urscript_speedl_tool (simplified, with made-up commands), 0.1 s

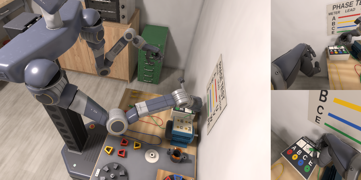R 317 806 626, -2 91 42, 100 0 6, 9, tips 17 30 106, 18 64 108, 6 44 74, -10 40 66, -22 39 60. L 139 712 861, 26 84 -47, -97 23 -12, 9, tips 18 -30 107, 18 -65 108, 7 -43 74, -10 -40 66, -22 -39 60. Base. Camera 1743, 1 74 67, 100 -1 0

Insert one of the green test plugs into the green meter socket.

right: speedl(in_tool([-0.001, 0.023, 0.064, 0.00, 0.00, 0.00]), a=5)
right: rq_move(232)
right: set_thumb([0.000, 0.000, 0.000])
right: set_index([0.000, 0.000, 0.000])
right: set_middle([0.000, 0.000, 0.000])
right: set_ring([0.000, 0.000, 0.000])
right: set_little([0.000, 0.000, 0.000])
left: speedl(in_tool([0.000, 0.000, 0.000, 0.00, 0.00, 0.00]), a=5)
left: rq_move(230)
left: set_thumb([0.000, 0.000, 0.000])
left: set_index([0.000, 0.000, 0.000])
left: set_middle([0.000, 0.000, 0.000])
left: set_ring([0.000, 0.000, 0.000])
left: set_little([0.000, 0.000, 0.000])
set_base([0.000, 0.000, 0.00])
